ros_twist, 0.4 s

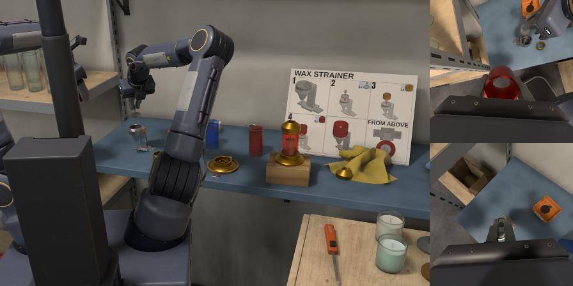R 549 -30 181, 48 24 -85, 45 -89 0, 11. L 438 122 265, 41 -9 -91, -59 -78 -19, 58. Base. Camera -870 -295 681, 91 -1 -42, -2 -100 -3

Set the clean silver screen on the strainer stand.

right_twist: {linear: {x: -0.044, y: 0.005, z: -0.055}, angular: {x: 0.00, y: 0.01, z: -0.23}}
right_gripper: {position: 0.000}
left_twist: {linear: {x: 0.000, y: 0.000, z: 0.000}, angular: {x: 0.00, y: 0.00, z: 0.00}}
left_gripper: {position: 0.048}
cmd_vel: {linear: {x: 0.000, y: 0.000}, angular: {z: 0.000}}
